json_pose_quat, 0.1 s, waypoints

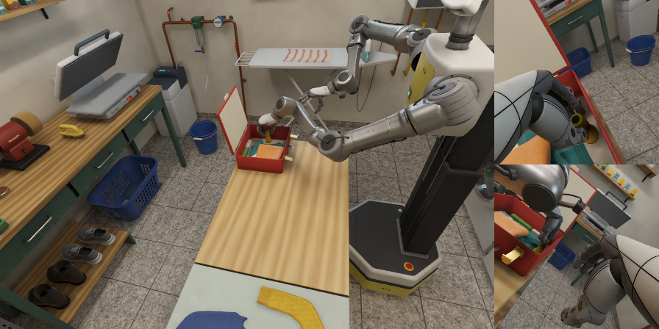R 542 -216 152, 34 4 -94, 93 10 34, 69, tips 12 8 134, 25 94 135, 7 93 135, -11 94 131. L 746 -91 74, 0 -17 -98, -100 -2 0, 21, tips 15 -30 135, 25 -66 136, 7 -68 136, -12 -62 131. Base. Camera 438 1062 934, 27 -69 -67, -96 -28 -10
{"right": {"position": [0.542, -0.216, 0.152], "rotation": [0.114, 0.657, 0.734, 0.129], "gripper": 0.069, "thumb": [0.012, 0.008, 0.134], "index": [0.025, 0.094, 0.135], "middle": [0.007, 0.093, 0.135], "ring": [-0.011, 0.094, 0.131]}, "left": {"position": [0.746, -0.091, 0.074], "rotation": [0.061, 0.711, -0.697, 0.062], "gripper": 0.021, "thumb": [0.015, -0.030, 0.135], "index": [0.025, -0.066, 0.136], "middle": [0.007, -0.068, 0.136], "ring": [-0.012, -0.062, 0.131]}, "base": [0.000, 0.000, 0.000]}

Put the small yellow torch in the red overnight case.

{"right": {"position": [0.542, -0.215, 0.152], "rotation": [0.114, 0.651, 0.739, 0.131], "gripper": 0.070, "thumb": [0.011, 0.008, 0.134], "index": [0.025, 0.093, 0.136], "middle": [0.007, 0.094, 0.135], "ring": [-0.011, 0.095, 0.132]}, "left": {"position": [0.745, -0.091, 0.075], "rotation": [0.061, 0.716, -0.693, 0.063], "gripper": 0.018, "thumb": [0.015, -0.031, 0.135], "index": [0.025, -0.065, 0.135], "middle": [0.007, -0.067, 0.135], "ring": [-0.012, -0.063, 0.132]}, "base": [0.001, 0.000, 0.000]}
